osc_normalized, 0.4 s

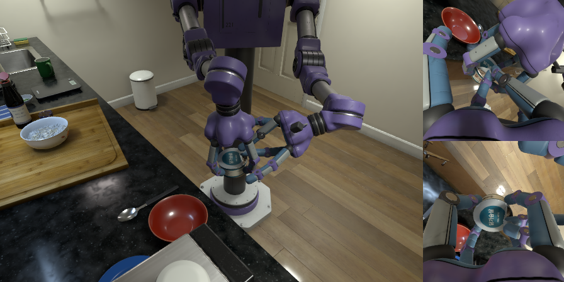R 739 -98 121, -11 10 -99, 72 69 -1, 77, tips 0 -47 179, 46 -1 179, -1 50 179, -50 1 179. L 743 -63 166, -4 -92 -39, 5 -39 92, 0, tips 0 5 182, 116 0 177, 0 -10 183, -116 0 177. Camera 1368 -166 644, -81 1 -58, 3 100 -2

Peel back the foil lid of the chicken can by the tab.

[0.000, 0.001, 0.000, 0.000, 0.000, 0.000, 0.37, 0.000, 0.000, 0.000, 0.000, 0.000, 0.000, 0.000, 0.000, 0.000, 0.000, 0.000, 0.000, 0.004, -0.026, 0.017, 0.000, 0.000, 0.000, 1.00, 0.000, 0.000, 0.000, 0.000, 0.000, 0.000, 0.000, 0.000, 0.000, 0.000, 0.000, 0.000]
